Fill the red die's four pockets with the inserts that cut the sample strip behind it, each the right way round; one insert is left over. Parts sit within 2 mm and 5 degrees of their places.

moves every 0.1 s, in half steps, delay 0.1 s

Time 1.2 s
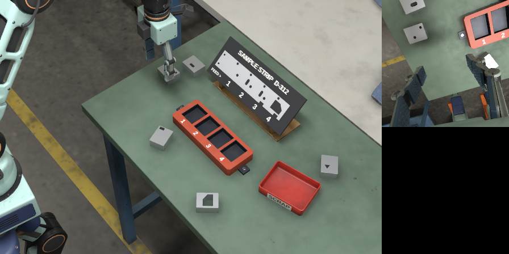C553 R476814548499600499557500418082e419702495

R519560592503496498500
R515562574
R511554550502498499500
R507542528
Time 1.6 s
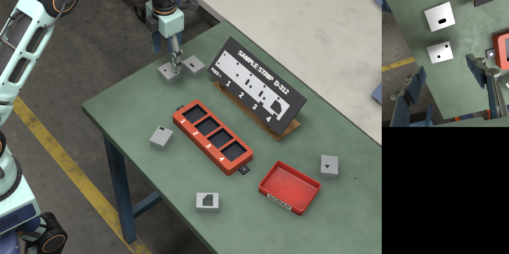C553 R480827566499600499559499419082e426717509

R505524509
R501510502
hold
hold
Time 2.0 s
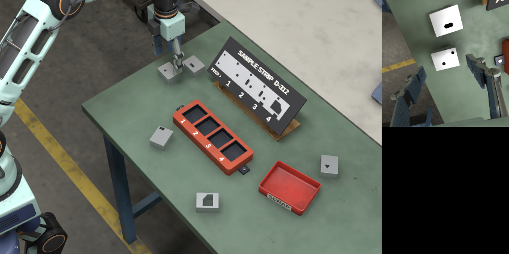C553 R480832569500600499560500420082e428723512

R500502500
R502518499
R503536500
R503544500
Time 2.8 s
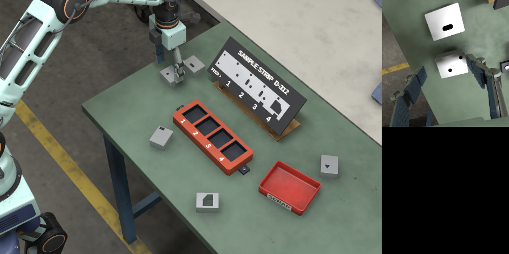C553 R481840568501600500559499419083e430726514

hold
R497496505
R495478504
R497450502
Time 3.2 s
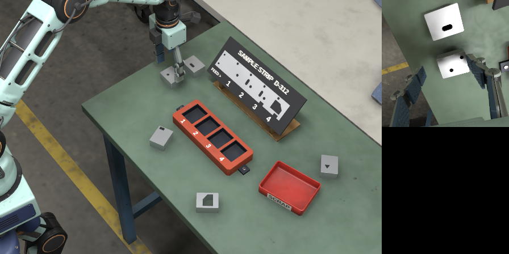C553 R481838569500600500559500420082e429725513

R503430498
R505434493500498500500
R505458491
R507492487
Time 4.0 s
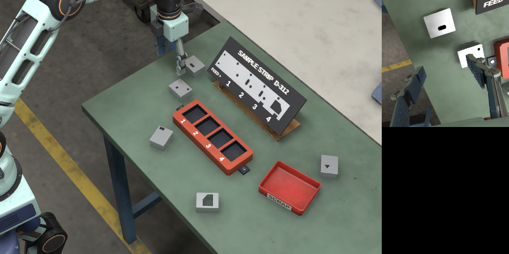C553 R483831566500600500560500420082e429721510

hold
hold
hold
R507500489500500500492
R515500473
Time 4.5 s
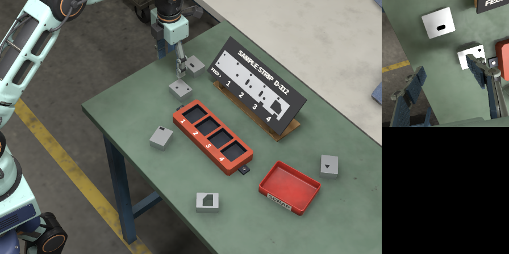C553 R483832565500600500560500420082e429721509

R524500456500496500500
R528498448500490500500
R524500453500492500500
R517500466500496500500
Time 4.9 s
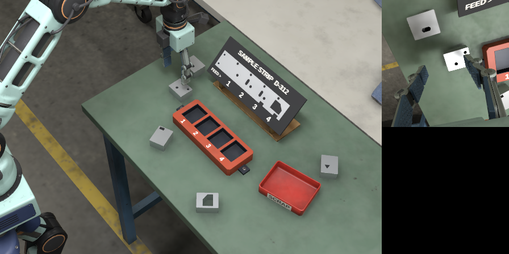C553 R487832557500600500563500422074e431719506

R508502481500498500500
hold
hold
hold
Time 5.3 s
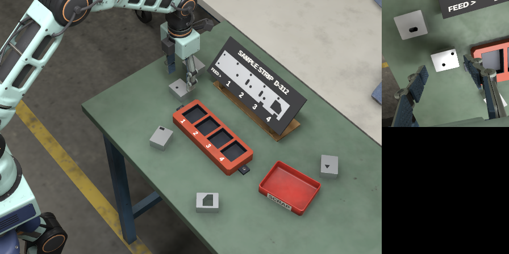C553 R490832552500600501565501424074e433718503

R500512500
R500524500
R500530500
R500530500
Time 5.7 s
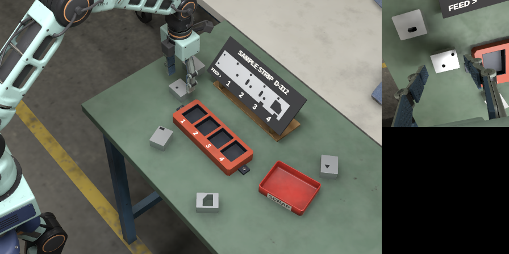C553 R490835552500600500565500424074e434720504

R500528500
R500526500
R500516500
hold
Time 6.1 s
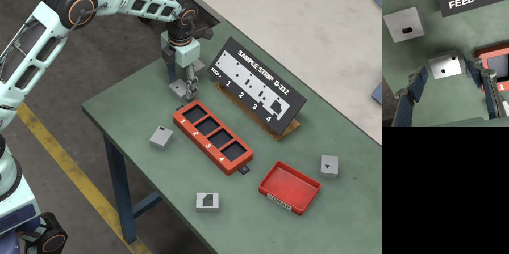C553 R490841552500600500565500424074e435722505

hold
R500500500499498498460
R500500500500498500460
R500500500500500500460
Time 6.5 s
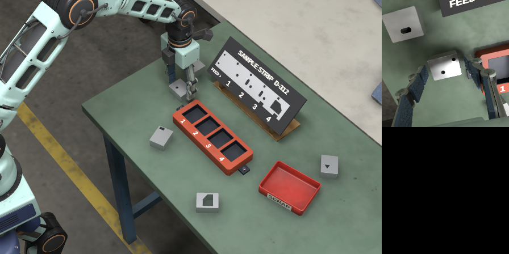C553 R490841552500600500565500424070e435722505

R500500500500500500460
R500500500500500500460
R500500500500500500490
R500500500500500500490
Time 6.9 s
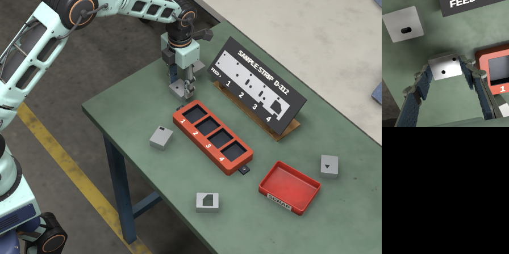C553 R490841552500600500565500424055e435722505

R500500500500500500490
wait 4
R500482500
R502462499500496500500
R503438495500472500500
R506426488500444500500
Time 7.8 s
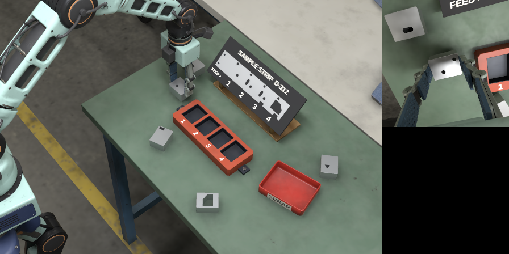C553 R490836552500600500568500427055e434719503

R510430477502424499500
R512442467502414499500
R517458456500408500500
R520474448500410500500
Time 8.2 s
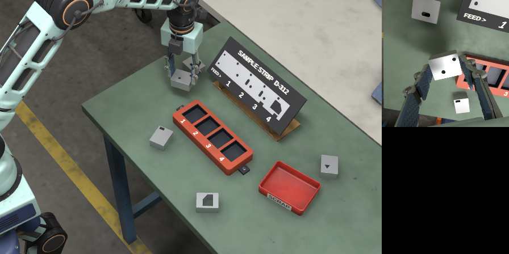C553 R492824547501600500595500470055e434713495

R522488444501410502500e517490456
R523500441500410500500
R522520444500420500500
R517534451500440500500
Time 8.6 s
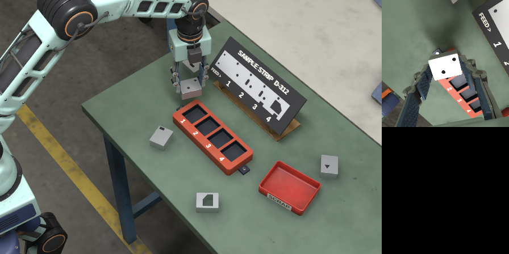C553 R497822535500600500592500538055e438711485

R512538467500466500500
R504534486500488500500
R500518497
hold
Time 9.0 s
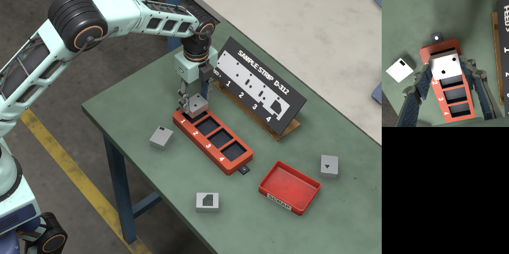C553 R500830528499600500577501563055e443714481

R499496498
hold
hold
R499504498499498498500
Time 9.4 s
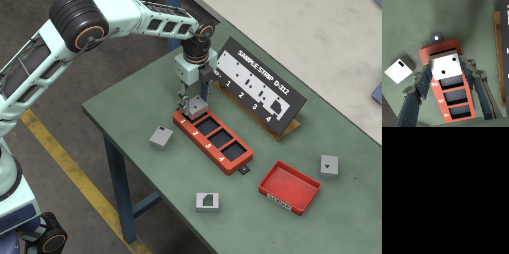C553 R500831528499600500578501563055e444714481

R496514498
R497516500
R500512500
R500510500
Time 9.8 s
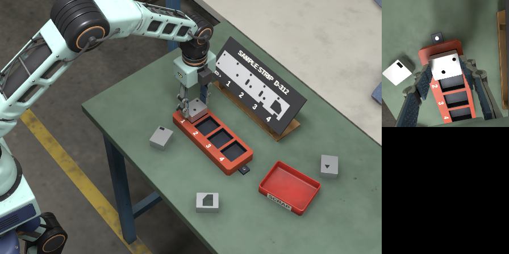C553 R499834528500600499577501564055e444715482

R499514498
R499514498
R500510500
hold
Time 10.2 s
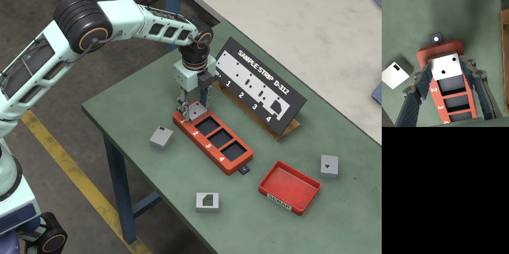C553 R499837528500600499577500564055e445716482

R500498500
hold
hold
R500500500499500498512
hold
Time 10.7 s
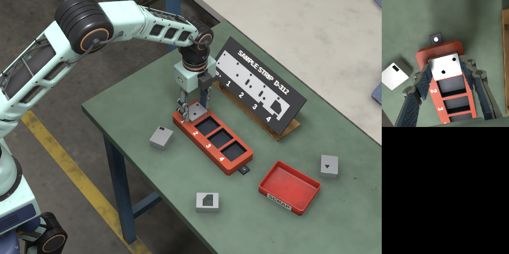C553 R499838528500600499577501564055e445717483

R499500498500500500500
hold
hold
hold
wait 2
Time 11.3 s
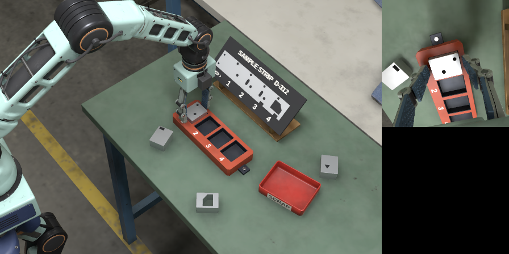C553 R499838528500600499577501564068e445717483

R500482503
R498462507500504500500
R491444525500522500500
R482440545500544500500
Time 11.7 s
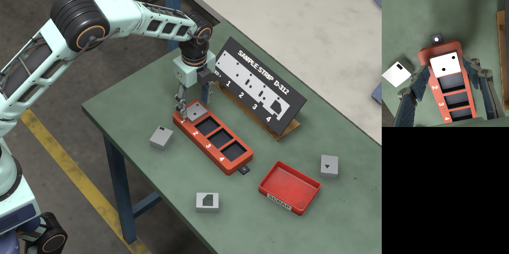C553 R499832529500600499579501561068e444715483

R473456569500566500500
R468478586500586500500
R476496595498594501500
R490500597501594502500
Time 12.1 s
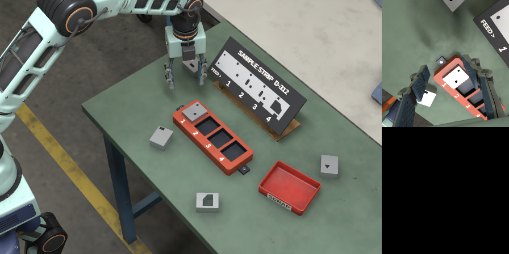C553 R493824545500600499599500510068e437713491

R510502594500592500500
R523504591500592500500
R530516591500586500500
R533526578502574499500
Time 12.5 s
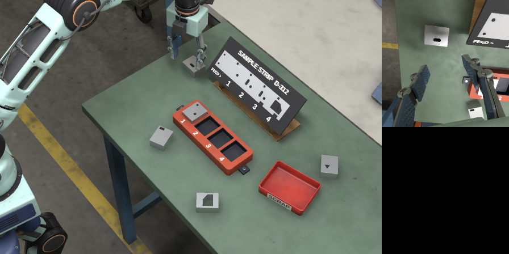C553 R496825568499600499578500438068e437730510

R522536551502546499500
R511536524502518499500
R505522506
R503506500502502499500
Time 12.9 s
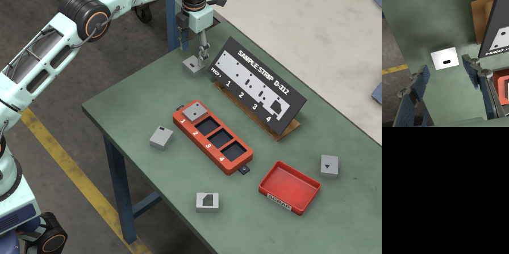C553 R499832575500600499563500423068e439742515

hold
hold
R501512502
R502522503
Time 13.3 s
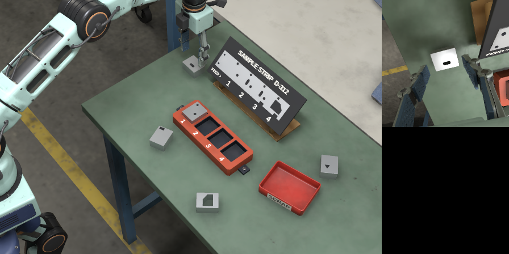C553 R499832575500600500563500422068e439742515

R504530502
R503530500
R500530500
R499524498
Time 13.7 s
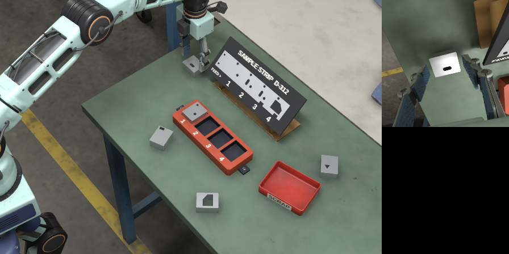C553 R499838576500600500563500422068e440746516

R499516498
R500504500
hold
hold
R500500500502500499460
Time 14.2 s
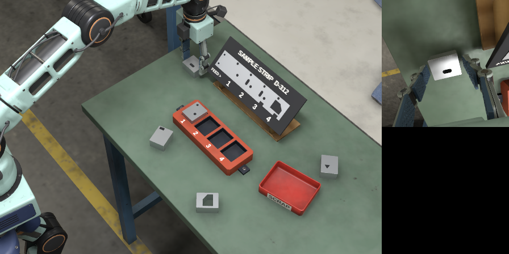C553 R499841576500600500563500422068e440747516

R500500500502500499460
R500500500500500500460
R500500500498500501460
R500500500500500500490
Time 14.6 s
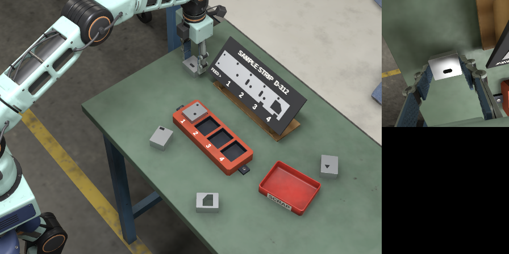C553 R499841576500600500563500422055e440746516

R500500500500500500490
R500500500500500500490
hold
hold
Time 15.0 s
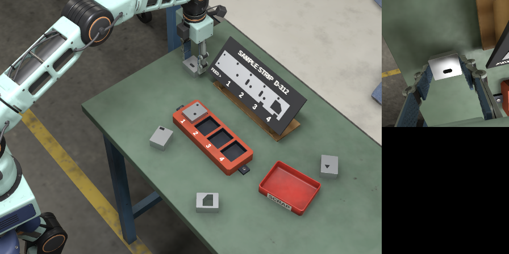C553 R499841576500600500563500422055e440746516

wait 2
R500484500
R500462497500502500500
R497428490500516500500
R490408477500532500500
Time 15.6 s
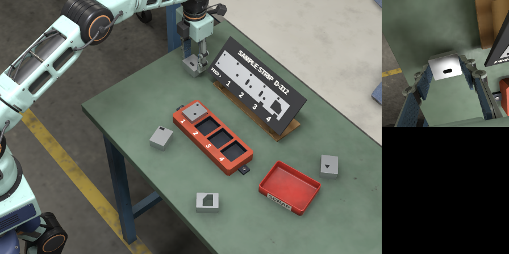C553 R499836575500600500561500421055e439741515

R481424456500548500500
R475450433500564500500
R483476407498576501500
R498488390500586503500
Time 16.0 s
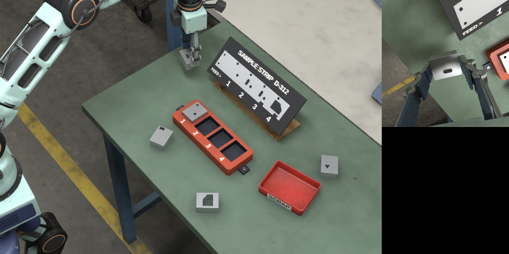C553 R496823566501600501531501405055e433726510

R515496384500590503500
R528496384498588501500
R536500388498588501500
R540506392500584500500
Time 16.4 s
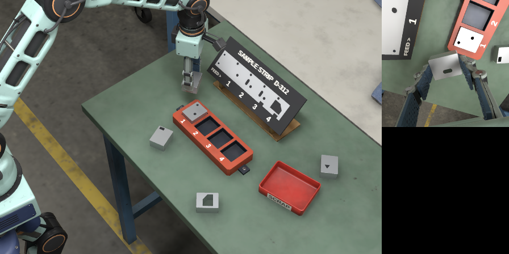C553 R500822538501600501457502410055e430713500

R537522402499564498500
R531534420499540498500
R517538451497518500500
R507532477
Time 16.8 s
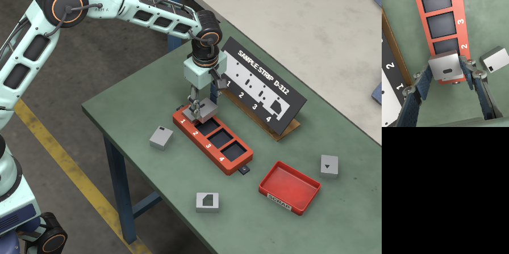C553 R507827520502600501424502435055e434714497

R500518497500500500500
hold
hold
hold
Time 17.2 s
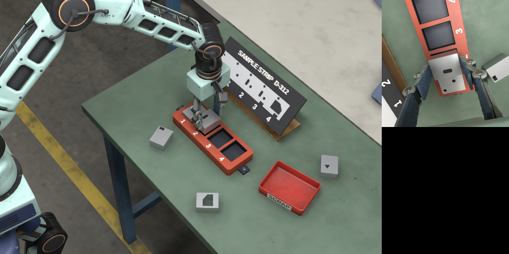C553 R508832517501600501423501437055e436716497

hold
R499498498
R499500498499500498500
R500504500
R500508500
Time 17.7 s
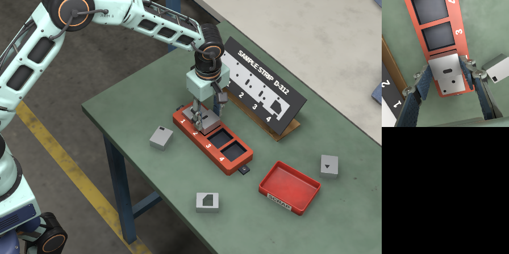C553 R508833517502600500423502437055e436716497

R500512500
R500514500
R500512500
R500510500
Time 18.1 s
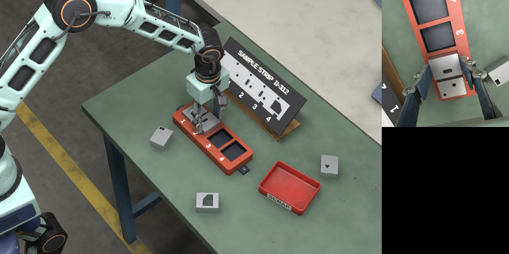C553 R508837517502600500423502437055e437718498

hold
hold
R500500500500500500512
hold
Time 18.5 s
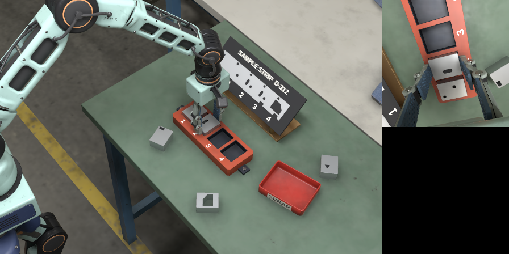C553 R508837517502600500423501437057e437719498

hold
hold
hold
hold
R499484498500500500506
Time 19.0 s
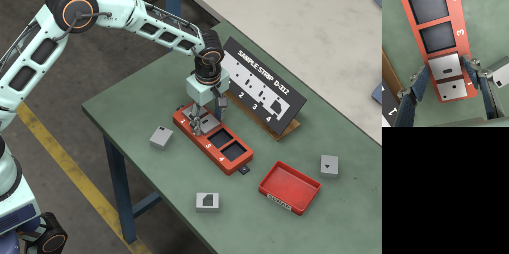C553 R508837517502600500423501437068e437719498

R493466498500498500500
R471448492500490500500
R445442488500480500500
R414456481498468501500
